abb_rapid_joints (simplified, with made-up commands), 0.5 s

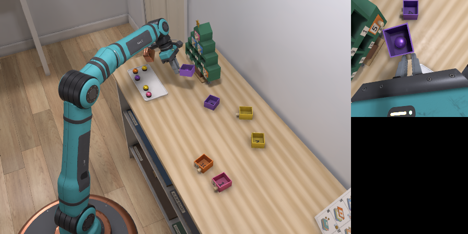R joints -19 16 85 -27 82 -95, 800 154 132, 12 -43 -89, -88 -46 11, 12. Base. Camera -168 -968 1322, 45 54 -71, 75 -67 -3
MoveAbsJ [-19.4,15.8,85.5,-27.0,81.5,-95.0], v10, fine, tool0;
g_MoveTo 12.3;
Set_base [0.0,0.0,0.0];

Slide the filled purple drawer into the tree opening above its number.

MoveAbsJ [-20.3,15.0,86.4,-25.8,66.8,-120.3], v150, fine, tool0;
g_MoveTo 0.0;
Set_base [0.1,0.0,0.0];
